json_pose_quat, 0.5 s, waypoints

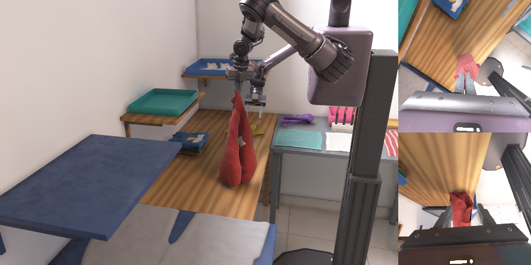R 394 -311 1005, -1 70 -71, -100 -7 -5, 60. L 430 -36 1202, 13 -7 -99, -86 -51 -8, 3. Base. Camera 161 1365 1624, 28 -88 -39, -96 -29 -3
{"right": {"position": [0.394, -0.311, 1.005], "rotation": [0.277, -0.682, 0.624, 0.260], "gripper": 0.060}, "left": {"position": [0.430, -0.036, 1.202], "rotation": [0.001, -0.865, 0.496, -0.076], "gripper": 0.003}, "base": [0.000, 0.000, 0.000]}

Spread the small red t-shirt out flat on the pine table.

{"right": {"position": [0.401, -0.305, 0.998], "rotation": [0.246, -0.737, 0.595, 0.206]}, "left": {"position": [0.430, 0.018, 1.147], "rotation": [0.013, -0.865, 0.499, -0.059], "gripper": 0.000}}
